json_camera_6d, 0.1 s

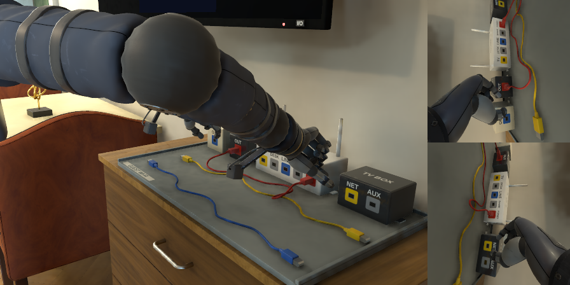R 220 69 828, 73 64 24, 2 -36 93, 15, tips 15 26 124, 15 68 126, 6 44 74, -10 40 66, -21 39 60. L -15 -20 1121, 22 52 83, -97 1 25, 15, tips 14 -26 124, 15 -68 126, 6 -43 74, -10 -40 66, -22 -40 60. Base. Camera 1247, 0 -96 -29
{"right": {"position": [0.220, 0.069, 0.828], "rotation": [-0.680, 0.679, 0.277, 0.017, -0.363, 0.931], "gripper": 0.015, "thumb": [0.015, 0.026, 0.124], "index": [0.015, 0.068, 0.126], "middle": [0.006, 0.044, 0.074], "ring": [-0.010, 0.040, 0.066], "little": [-0.021, 0.039, 0.060]}, "left": {"position": [-0.015, -0.020, 1.121], "rotation": [-0.120, 0.856, -0.503, -0.968, 0.012, 0.251], "gripper": 0.015, "thumb": [0.014, -0.026, 0.124], "index": [0.015, -0.068, 0.126], "middle": [0.006, -0.043, 0.074], "ring": [-0.010, -0.040, 0.066], "little": [-0.022, -0.040, 0.060]}, "base": [0.000, 0.000, 0.000]}

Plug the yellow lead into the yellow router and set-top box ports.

{"right": {"position": [0.227, 0.076, 0.807], "rotation": [-0.667, 0.643, 0.377, 0.173, -0.358, 0.918], "gripper": 0.016, "thumb": [0.015, 0.027, 0.124], "index": [0.015, 0.068, 0.126], "middle": [0.006, 0.044, 0.074], "ring": [-0.010, 0.040, 0.065], "little": [-0.021, 0.039, 0.060]}, "left": {"position": [-0.029, -0.019, 1.122], "rotation": [-0.017, 0.863, -0.506, -0.994, 0.038, 0.099], "gripper": 0.015, "thumb": [0.015, -0.026, 0.124], "index": [0.015, -0.068, 0.126], "middle": [0.006, -0.044, 0.075], "ring": [-0.010, -0.040, 0.066], "little": [-0.021, -0.040, 0.060]}, "base": [0.000, 0.000, 0.000]}
